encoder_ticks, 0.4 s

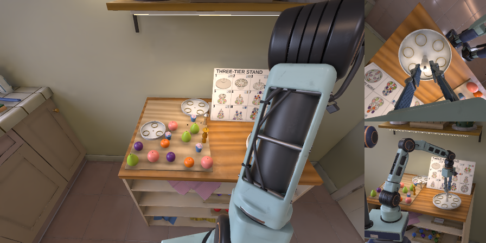R joints 22 27 -33 93 16 65 69, 376 -363 159, 0 1 -100, -79 62 0, 29. Torso joints 327. Base. Camera 2 123 620, 73 -12 -67, -15 -99 0
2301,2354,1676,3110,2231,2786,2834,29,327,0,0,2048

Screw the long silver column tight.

2211,2391,1540,3112,2312,2799,3410,1,327,0,0,2048
